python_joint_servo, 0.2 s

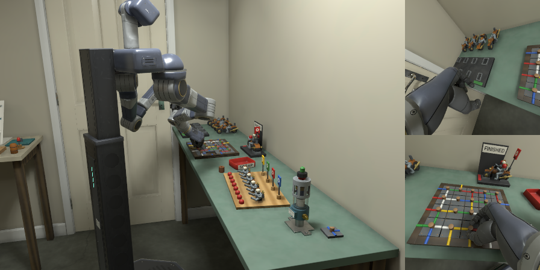R joints -31 65 -93 49 28 -75 146, 487 225 33, 25 41 -88, 78 -63 -7, 5, tips 15 33 124, 15 62 126, 6 45 64, -10 41 57, -22 42 52. L joints 61 41 -35 93 22 -88 7, 503 468 172, 0 0 -100, -91 -42 0, 20, tips 15 -22 125, 15 -72 126, 6 -44 74, -10 -40 66, -21 -40 59. Torso joints 611. Base. Camera -519 -1276 566, 55 79 -25, 82 -58 -2
right.servo_j([-0.540, 1.131, -1.619, 0.860, 0.492, -1.316, 2.550])
right.gripper.move(0.005)
right.move_thumb(0.015, 0.033, 0.124)
right.move_index(0.015, 0.062, 0.126)
right.move_middle(0.006, 0.045, 0.064)
right.move_ring(-0.010, 0.041, 0.057)
right.move_little(-0.022, 0.042, 0.052)
left.servo_j([1.060, 0.715, -0.617, 1.621, 0.389, -1.533, 0.128])
left.gripper.move(0.020)
left.move_thumb(0.015, -0.022, 0.125)
left.move_index(0.015, -0.072, 0.126)
left.move_middle(0.006, -0.044, 0.074)
left.move_ring(-0.010, -0.040, 0.066)
left.move_little(-0.021, -0.040, 0.059)
torso.move(0.611)
base.move(0.000, 0.000, 0.000)

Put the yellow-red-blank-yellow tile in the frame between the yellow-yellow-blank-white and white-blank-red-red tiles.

right.servo_j([-0.532, 1.138, -1.615, 0.876, 0.493, -1.329, 2.545])
right.gripper.move(0.017)
right.move_thumb(0.015, 0.024, 0.124)
right.move_index(0.015, 0.070, 0.126)
right.move_middle(0.006, 0.044, 0.067)
right.move_ring(-0.010, 0.040, 0.060)
right.move_little(-0.022, 0.041, 0.055)
left.move_thumb(0.015, -0.023, 0.125)
left.move_index(0.015, -0.071, 0.126)
left.move_middle(0.007, -0.043, 0.073)
left.move_ring(-0.010, -0.040, 0.065)
left.move_little(-0.022, -0.040, 0.059)
